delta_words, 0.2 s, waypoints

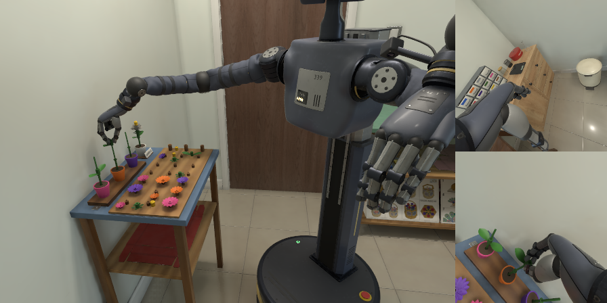R -454 400 997, -10 100 -2, -99 -10 -12, 4, tips 15 38 124, 24 56 125, 6 57 125, -10 43 56, -22 42 51. L 224 228 357, 0 100 0, 85 0 53, 96, tips 15 12 123, 21 -106 124, 4 -106 125, -13 -107 122, -28 -104 102. Base. Camera 588, -2 43 90, 100 5 0

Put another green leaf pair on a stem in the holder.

R left 2 down 46 away 1 cw 1 close 4t500507497i499497499m500497499r500499500l501499501 L right 0
